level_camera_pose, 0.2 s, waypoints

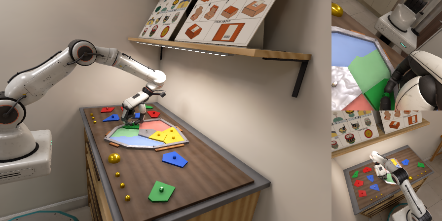R -147 459 1006, -4 100 -2, -88 -5 -48, 2, tips 25 48 154, 26 79 156, 9 64 89, -14 61 79, -31 59 72. Base. Camera 482, 3 33 94, 100 -9 0
R463615502496600498412495452002t500500500i500500500m500500500r500500500l500500500 B500500500

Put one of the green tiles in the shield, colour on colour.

R463614502496600497413495452003t500499500i500501500m500500501l501500501
